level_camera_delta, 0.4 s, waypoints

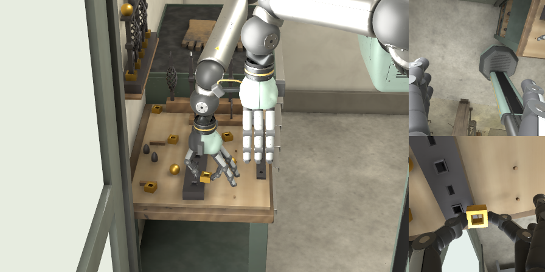R -5 1085 1562, 1 100 0, 97 0 -23, 22, tips 0 -20 144, 23 83 143, 0 20 146, -23 83 143. L 106 762 1237, 0 100 0, 3 0 100, 126, tips 0 76 145, 23 -74 147, 0 -74 147, -23 -74 147. Base. Camera 2025, 0 52 85, 100 1 0

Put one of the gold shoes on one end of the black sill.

R466499506500479501486t500520492i500494502m500470486r500494502 L500500499500500500500 B499500500
